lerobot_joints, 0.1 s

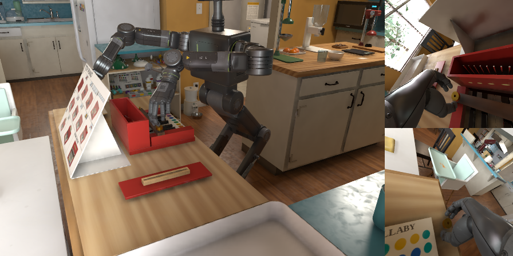R joints 105 41 -119 84 64 -78 108, 589 -339 885, 0 0 -100, 54 -84 0, 37, tips 15 21 124, 24 73 126, 6 73 125, -10 40 66, -21 39 60. L joints 104 46 -98 100 59 -82 81, 569 249 979, 1 3 -100, -91 -42 -2, 34, tips 15 -23 124, 23 -72 125, 6 -71 126, -10 -40 66, -22 -39 60. Torso joints 265. Base. Camera 1158 1079 1416, -61 -67 -42, -74 67 1
{"right_j1.pos": 104.8, "right_j2.pos": 40.8, "right_j3.pos": -119.0, "right_j4.pos": 84.2, "right_j5.pos": 63.5, "right_j6.pos": -77.7, "right_j7.pos": 107.9, "right_grip.pos": 38, "right_thumb_x.pos": 14.7, "right_thumb_y.pos": 21.0, "right_thumb_z.pos": 124.2, "right_index_x.pos": 23.9, "right_index_y.pos": 72.5, "right_index_z.pos": 125.6, "right_middle_x.pos": 5.9, "right_middle_y.pos": 73.2, "right_middle_z.pos": 125.0, "right_ring_x.pos": -9.6, "right_ring_y.pos": 40.1, "right_ring_z.pos": 66.2, "right_little_x.pos": -21.3, "right_little_y.pos": 39.0, "right_little_z.pos": 59.6, "left_j1.pos": 103.8, "left_j2.pos": 45.8, "left_j3.pos": -98.5, "left_j4.pos": 100.0, "left_j5.pos": 58.5, "left_j6.pos": -81.9, "left_j7.pos": 81.3, "left_grip.pos": 35, "left_thumb_x.pos": 15.4, "left_thumb_y.pos": -22.8, "left_thumb_z.pos": 124.5, "left_index_x.pos": 23.3, "left_index_y.pos": -71.6, "left_index_z.pos": 125.2, "left_middle_x.pos": 6.0, "left_middle_y.pos": -71.2, "left_middle_z.pos": 125.6, "left_ring_x.pos": -9.9, "left_ring_y.pos": -40.0, "left_ring_z.pos": 66.2, "left_little_x.pos": -21.5, "left_little_y.pos": -38.9, "left_little_z.pos": 59.6, "t1.pos": 264.7, "forward.pos": 0.0, "left.pos": 0.0, "turn_left.pos": 0.0}

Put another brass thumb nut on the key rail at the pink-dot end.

{"right_j1.pos": 104.8, "right_j2.pos": 40.8, "right_j3.pos": -119.0, "right_j4.pos": 84.1, "right_j5.pos": 63.6, "right_j6.pos": -77.7, "right_j7.pos": 107.8, "right_grip.pos": 34, "right_thumb_x.pos": 15.2, "right_thumb_y.pos": 25.4, "right_thumb_z.pos": 124.3, "right_index_x.pos": 22.4, "right_index_y.pos": 68.1, "right_index_z.pos": 125.6, "right_middle_x.pos": 4.9, "right_middle_y.pos": 68.3, "right_middle_z.pos": 125.0, "right_ring_x.pos": -9.6, "right_ring_y.pos": 40.2, "right_ring_z.pos": 66.3, "right_little_x.pos": -21.6, "right_little_y.pos": 39.0, "right_little_z.pos": 59.6, "left_j1.pos": 103.8, "left_j2.pos": 45.8, "left_j3.pos": -98.5, "left_j4.pos": 99.9, "left_j5.pos": 58.5, "left_j6.pos": -81.8, "left_j7.pos": 81.3, "left_grip.pos": 35, "left_thumb_x.pos": 15.7, "left_thumb_y.pos": -23.4, "left_thumb_z.pos": 124.7, "left_index_x.pos": 23.3, "left_index_y.pos": -71.6, "left_index_z.pos": 125.2, "left_middle_x.pos": 6.0, "left_middle_y.pos": -71.2, "left_middle_z.pos": 125.6, "left_ring_x.pos": -9.9, "left_ring_y.pos": -40.0, "left_ring_z.pos": 66.2, "left_little_x.pos": -21.0, "left_little_y.pos": -39.2, "left_little_z.pos": 59.6, "t1.pos": 264.7, "forward.pos": 0.0, "left.pos": 0.2, "turn_left.pos": 0.0}
